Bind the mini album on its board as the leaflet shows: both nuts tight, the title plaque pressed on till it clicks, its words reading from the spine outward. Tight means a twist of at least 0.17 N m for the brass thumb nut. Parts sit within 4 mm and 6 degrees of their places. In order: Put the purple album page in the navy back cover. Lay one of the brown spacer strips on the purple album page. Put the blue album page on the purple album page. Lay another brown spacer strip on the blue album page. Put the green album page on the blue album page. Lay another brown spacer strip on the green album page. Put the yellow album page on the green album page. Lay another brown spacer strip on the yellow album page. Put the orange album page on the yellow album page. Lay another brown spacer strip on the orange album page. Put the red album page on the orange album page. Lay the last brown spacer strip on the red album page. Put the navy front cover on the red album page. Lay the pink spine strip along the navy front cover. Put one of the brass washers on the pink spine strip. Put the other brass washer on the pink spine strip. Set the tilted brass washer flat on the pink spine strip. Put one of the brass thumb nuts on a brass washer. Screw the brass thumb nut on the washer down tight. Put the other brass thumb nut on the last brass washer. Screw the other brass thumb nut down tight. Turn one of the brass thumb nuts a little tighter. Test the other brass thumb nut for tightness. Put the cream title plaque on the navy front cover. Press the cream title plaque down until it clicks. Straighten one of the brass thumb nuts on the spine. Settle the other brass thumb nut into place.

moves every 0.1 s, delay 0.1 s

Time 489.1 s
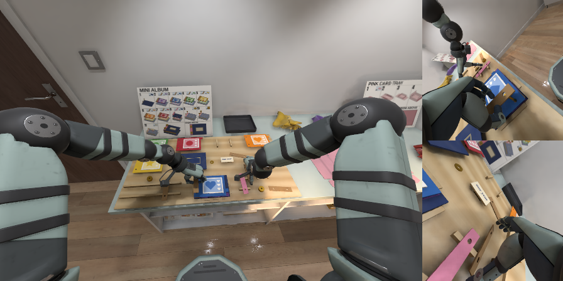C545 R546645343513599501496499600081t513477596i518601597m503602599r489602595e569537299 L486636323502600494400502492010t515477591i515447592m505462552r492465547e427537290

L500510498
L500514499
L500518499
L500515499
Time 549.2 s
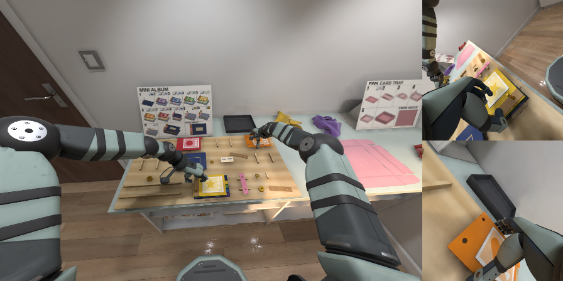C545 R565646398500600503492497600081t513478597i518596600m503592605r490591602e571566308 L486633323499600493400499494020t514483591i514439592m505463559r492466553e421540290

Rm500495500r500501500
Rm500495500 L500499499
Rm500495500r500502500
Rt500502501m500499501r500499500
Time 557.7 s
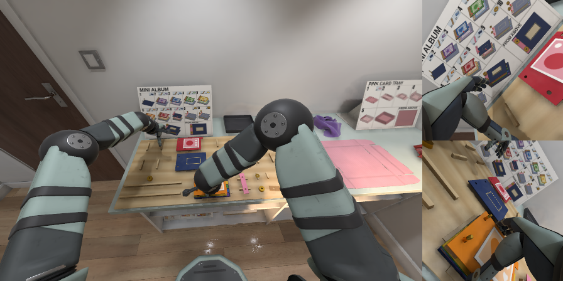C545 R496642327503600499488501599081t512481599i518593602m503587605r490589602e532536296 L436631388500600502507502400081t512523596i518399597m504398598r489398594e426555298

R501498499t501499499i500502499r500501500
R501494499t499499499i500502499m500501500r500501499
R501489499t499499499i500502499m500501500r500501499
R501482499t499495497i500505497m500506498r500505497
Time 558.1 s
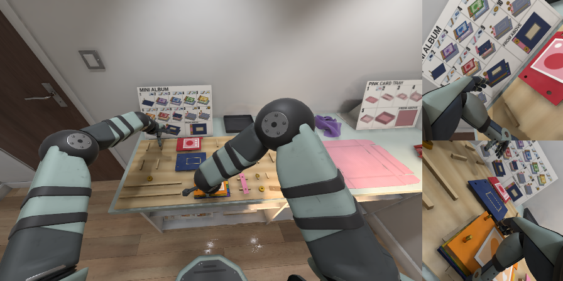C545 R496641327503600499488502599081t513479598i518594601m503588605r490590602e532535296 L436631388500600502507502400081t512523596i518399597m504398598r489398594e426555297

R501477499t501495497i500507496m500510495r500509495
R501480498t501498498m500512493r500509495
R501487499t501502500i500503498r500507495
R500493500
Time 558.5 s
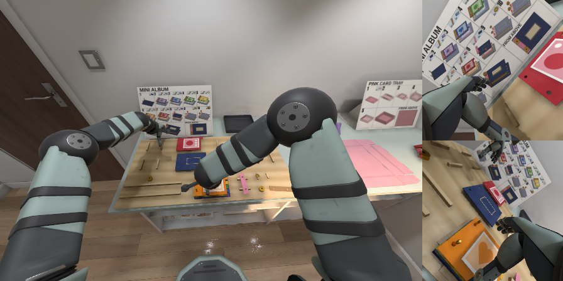C545 R496633327503600499488501599081t512475595i518600598m503597601r490598597e535529293 L436631388500600502507502400081t512523596i518399597m504398598r489398594e426555298

hold
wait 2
Rt500499500
Rt500501501i499498501m500494502r500499501
Rt501503503i497495504m500473502r500484505
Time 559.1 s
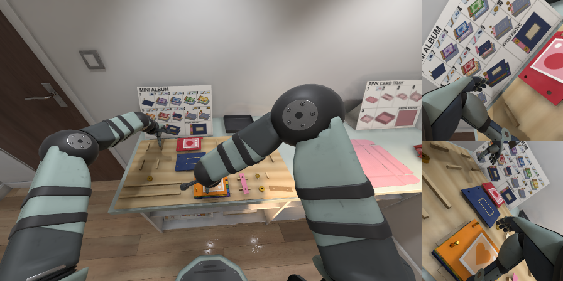C545 R496631327503600499488501599081t513478596i518601597m503602598r489602594e536528292 L436631388500600502507502400081t512523596i518399597m504398598r489398594e426555297

Rt501508505i496491506m501444485r500447495
Rt501510506i496490506m502444468r502436473
Rt500509505m501463467r502451458
Rm501487479r502480465
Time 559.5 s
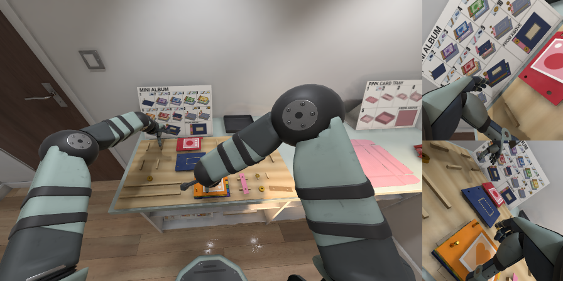C545 R496631327503600499488501599075t513484601i514594602m504550587r489553592e536528292 L436631388500600502507502400081t512523596i518399597m504398598r489398594e426555297

hold
Rm500499494r500500494
Rm500499496
hold
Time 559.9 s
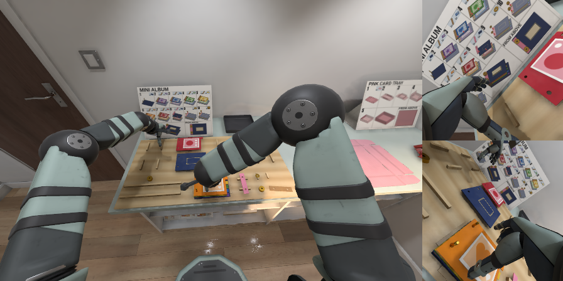C545 R496631327503600499488501599061t513490603i513590603m505537565r491533557e536528292 L436631388500600502507502400081t512523596i518399597m504398598r489398594e426555297

R503499498t500506501i500492502 L502499499
R507500498t500509499i500489498 L507499499
R515500499t500512495i500487494 L515500499
R527501498500501501500t500512489i500489489 L526501500
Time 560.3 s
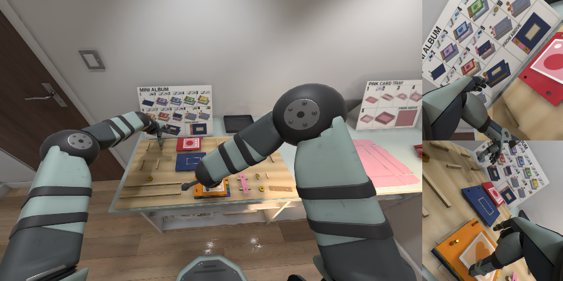C545 R497631327503600499488502599056t513493604i513586605m505536562r491534556e537528292 L436631388500600502507502400081t512523596i518399597m504398598r489398594e427555298

R537501498500502501500t500511488i500490489 L536503501
R545502497500503500500t500510491i501490493e536499505 L544503502
R550502497500503500500t500510495i501491496e542500504 L548503503
R552503497500503500500t499501500i500500499m500500499r500500499 L544503502
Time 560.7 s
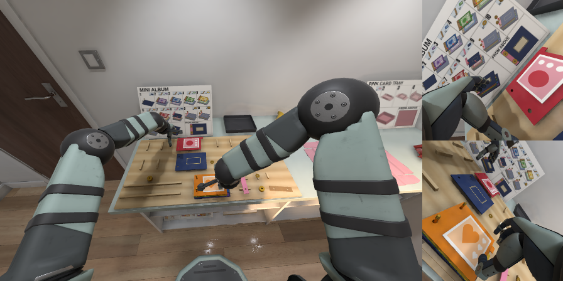C545 R512632326502600499491501600030t513509592i513568592m505536562r491534556e549526293 L451632389500600502507502400081t512523596i518399597m504398598r489398594e436556300

R552502497501503500500t500501500i500499500 L537502501
R551502496501503501500t500503499i500498500m500501500r501500500 L528502500
R551502497500503501500t500502499m501500500 L519501499
R550502497500503500500t500504499i500495499m500500498r500500498 L512501499
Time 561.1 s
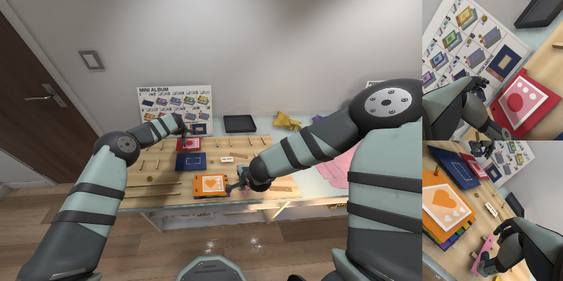C545 R532633325502600499495501600025t513513592i513565592m505536562r491534555e569526292 L466634390500600502507502400081t512523596i518399597m504398598r489398594e448560302

R550501497500503500500t500499500i500499500m500500501r500500501 L508500499
R550502497500503500500t500499500i500499500m500500501r500500501e561517469 L505499499
R550502497501503500500t501499500i500502500 L502499499
R549502497501503500500t501501500i500501500 L501499498
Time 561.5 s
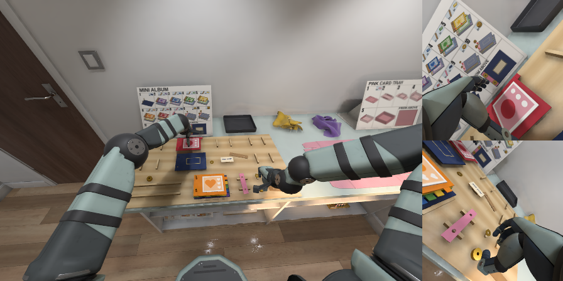C545 R554634324500600499499501600021t513516591i514561591m505537562r492534555e596531281 L471634391500600501507502400081t512523596i518399597m504398598r489398594e451561302

R544501497500502500500t500502500 L500499498
R536501497500502499500
R526501498 L499500498
R517500499500501500500
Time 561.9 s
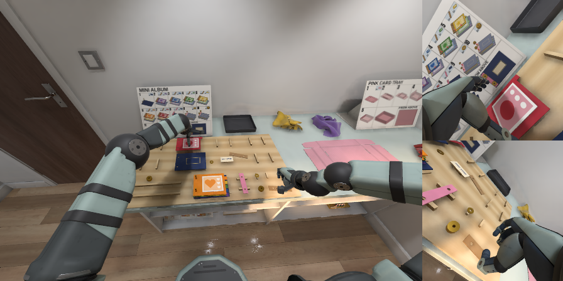C545 R576636324500600500504500600020t514516591i514562591m505537562r492534556e614540264 L472634391500600502507502400081t512523596i518399597m504398598r489398594e451561303

R512499499
R508499498 L499499499
R504500498e503504497
R502500499e502504500
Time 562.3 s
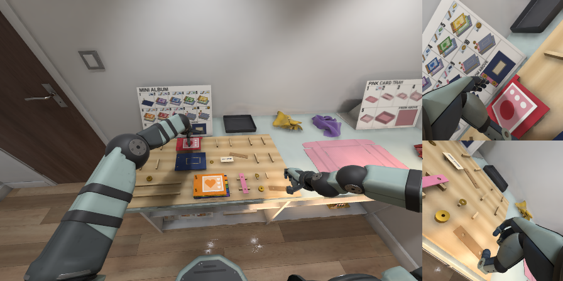C545 R582636324499600499505501600020t513517591i514562591m505537562r492534556e618542258 L472634391500600502507502400081t512523596i518399597m504398598r489398594e452561302

R502499499e501502500
Re500501501
hold
R500499499
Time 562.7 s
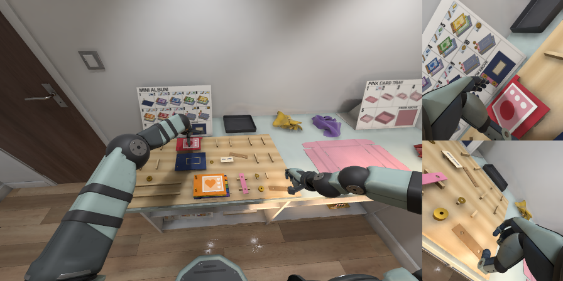C545 R583636323500600499505501600020t513517591i514562591m505537562r492534556e619544257 L472634391500600502507502400081t512523596i518399597m504398598r489398594e452562302

hold
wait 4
R498498498 L498499498
hold
L498499498
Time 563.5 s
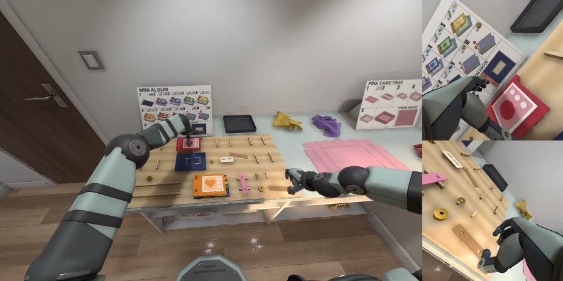C545 R583636323500600499505501600020t513517591i514562591m505537562r492534556e619544257 L472634391500600502507502400081t512523596i518399597m504398598r489398594e451562302

hold
L499499498
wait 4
R497502499
R494507499
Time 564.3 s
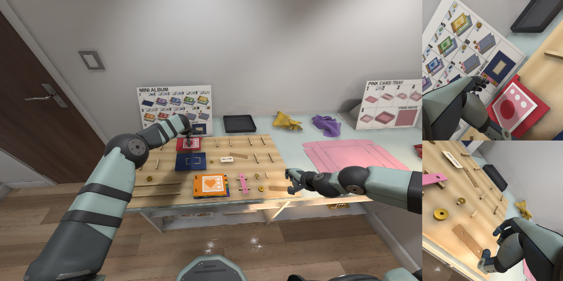C545 R583636323500600500505500600020t513517591i514562591m505537562r492534556e619543257 L472634391500600502507502400081t512523596i518399597m504398598r489398594e451561302

R489513499500501499500
R486518500
R489520500
R494518499501500500500
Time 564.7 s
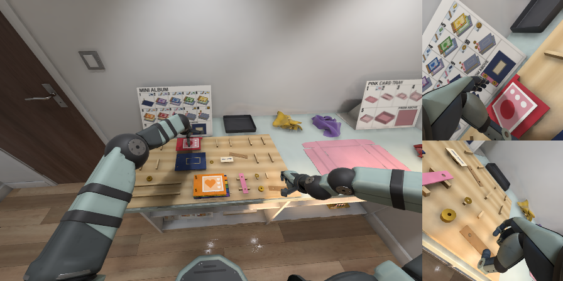C545 R580641324500600499505501600020t513517591i514562591m505537562r492534556e617546265 L472634391500600502507502400081t512523596i518399597m504398598r489398594e451561303

R497514498
R499509498
R499504499
hold
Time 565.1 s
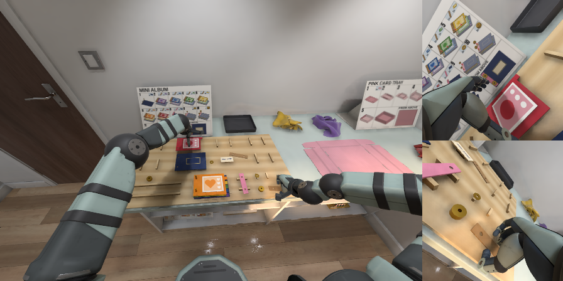C545 R578649323500600500506500600020t513517591i514562591m505537562r492534556e617550268 L472634391500600502507502400081t512523596i518399597m504398598r489398594e451561302

hold
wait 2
R500500499
R499501499
hold
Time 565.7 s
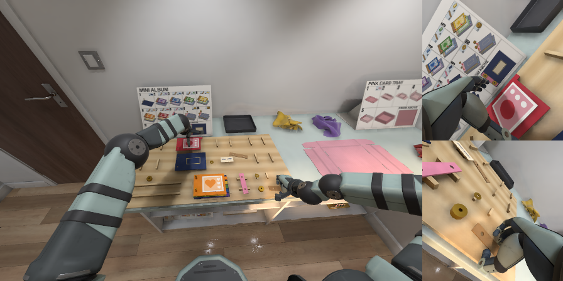C545 R578649324500600500506500600020t513517591i514562591m505537562r492534556e617550269 L472634391500600502507502400081t512523596i518399597m504398598r489398594e451561302

hold
R500501499
Rt501500500i500501501
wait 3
Rt500503500i500497501
R499500498t500505500i500496501
Ri500496501
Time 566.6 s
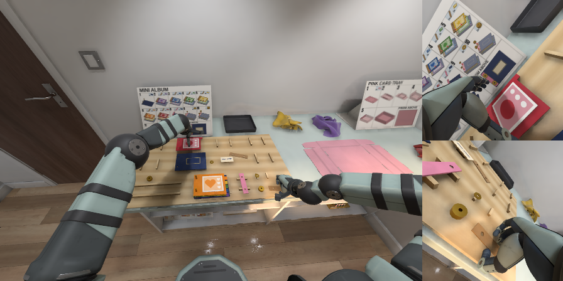C545 R578649324500600501506499600019t514517590i514561591m505537562r492534556e617551269 L472634391500600502507502400081t512523596i518399597m504398598r489398594e451561303

Ri501495500
Rt501502500i501495500
hold
Rt500502500i500496500
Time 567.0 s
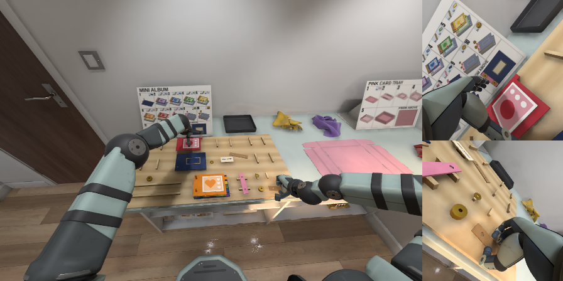C545 R578649324500600500506500600012t514522590i515556591m505537562r492534556e617550269 L472634391500600502507502400081t512523596i518399597m504398598r489398594e451561302

Rt500503500i500496501
Rt500499500i500500501
Rt500501499i500498499m500500499r500500498
Rt500502498i500497498m500500497
Rt501504499i501496499r500500497
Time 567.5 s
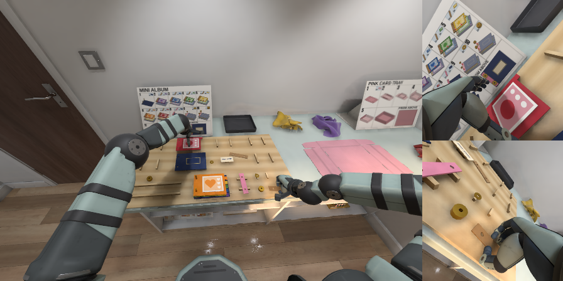C545 R578649324500600500506500600010t514522590i515553591m505537562r492534555e617550269 L472634391500600502507502400081t512523596i518399597m504398598r489398594e451561302

Rm500500497
R500500499m500500497r500500498
R499497499t500503499r500500498
R500494499m500500497r500500498
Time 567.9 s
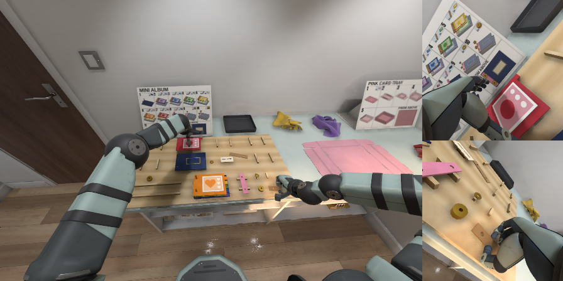C545 R578649324500600500506500600009t515523590i515554591m506537558r492534552e617550269 L472634391500600502507502400081t512523596i518399597m504398598r489398594e451561303

R500486499
R499475499t500505498i500494497m500500498r500500498
R495469499500498500500
R489468499500496500500m500500498r500500498
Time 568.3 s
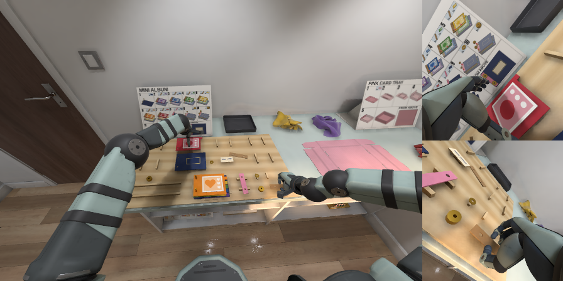C545 R577642323500600500505500600009t515523591i515553592m506537555r492534550e616546266 L472634391500600502507502400081t512523596i518399597m504398598r489398594e451561302

R477474499499490500500
R463486499499481500500
R454495499499475501500m500501499r500501499
R450498500499473501500e488501523
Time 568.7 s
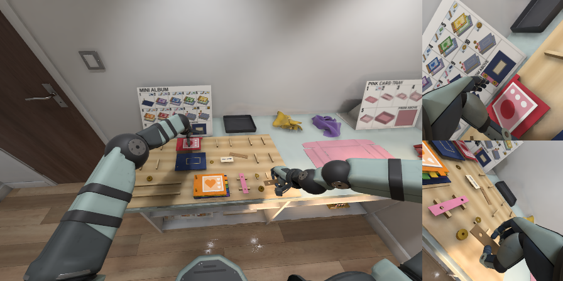C545 R565633324500600499484501599009t515523591i515553592m506537554r492534549e612538266 L472634391500600502507502400081t512523596i518399597m504398598r489398594e451561303

R448499500499472501500
R448500499499473502500
R447500499499473502500m500500499r499501499
R447500499499473501500
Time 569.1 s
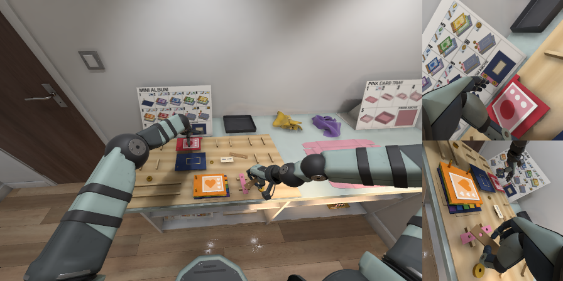C545 R543633323499600497445502583010t515523591i515553592m506538553r492535548e605537277 L472635391500600502507502400081t512523596i518399597m504398598r489398594e451561302

R448500499499473501500
R448499499499473502500
R448499499499473502500
R447500499499473502500
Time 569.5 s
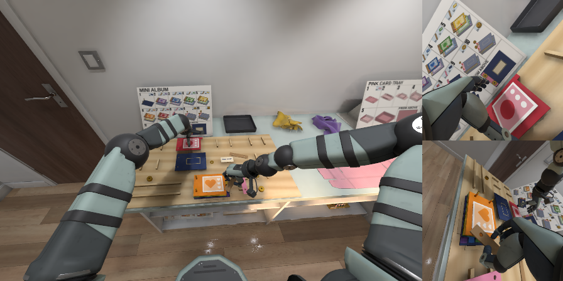C545 R520633323499600495416502554010t515523591i515553592m506538552r491536547e590537289 L472635391500600502507502400081t512523596i518399597m504398598r489398594e451561302

R448500499499473502500
R450500499499474501500
R455500499499477501500e463512517
R464500499499481501500
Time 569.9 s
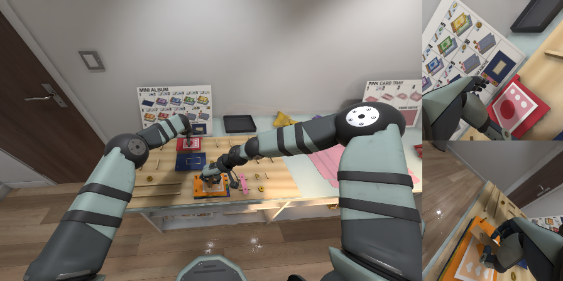C545 R500634323500600493402502520010t515523591i515553592m506538552r491536547e572539299 L472635390500600502507502400081t512523596i518399597m504398598r489398594e451561302

R474499499500486501500
R482499499500491501500
R489499499500495501500
R493500499500496501500
